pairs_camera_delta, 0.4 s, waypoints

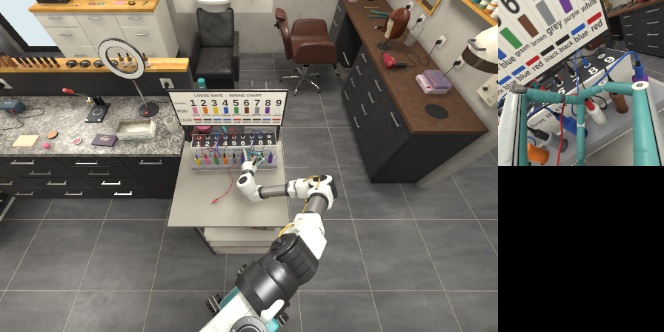R 17 -90 1277, 10 -63 77, 46 72 52, 0, tips 0 0 166, 10 -3 165, -6 3 166. Base. Head -42 57. Camera 2044, 0 -54 -84

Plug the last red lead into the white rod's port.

position x=+1 y=-2 z=-1 rotation rx=+0.2 ry=+0.1 rz=-0.1 grip=+8 thumb thumb_x=+0 thumb_y=+13 thumb_z=-8 index index_x=-18 index_y=-1 index_z=-9 middle middle_x=+14 middle_y=-8 middle_z=-10 | base forward=+0 left=+1 turn_left=+0.0 | head pan=+0.1 tilt=+0.0
